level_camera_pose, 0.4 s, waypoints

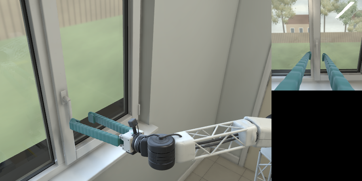R -215 630 895, -75 17 64, 66 13 74, 69. Camera 2035, 1 47 88, 100 -1 0
R446657474425517564566513574069

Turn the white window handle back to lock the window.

R449657471425517564566513574069
